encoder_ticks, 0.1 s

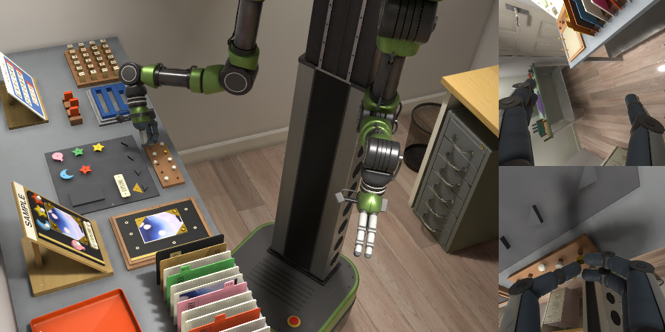R joints 66 -4 87 39 -104 90, 247 -442 22, -15 26 -95, -84 -55 -2, 1, tips 0 -9 129, 12 11 132, -12 6 130. L joints 26 -18 138 0 -110 -1, 405 374 261, 69 32 -65, -59 -28 -76, 126, tips 0 75 145, 12 -74 147, -12 -74 147. Torso joints 761. Base. Camera 1414 688 1434, -62 -40 -68, -60 80 8
2798,2005,3033,2490,866,3067,1,0,-9,129,12,11,132,-12,6,130,2341,1839,3617,2052,795,2040,126,0,75,145,12,-74,147,-12,-74,147,761,0,0,2048

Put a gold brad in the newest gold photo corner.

2786,1996,3072,2501,853,3098,0,0,-7,128,12,7,129,-12,6,130,2341,1840,3617,2052,795,2040,126,0,75,145,12,-74,147,-12,-74,147,761,0,0,2048
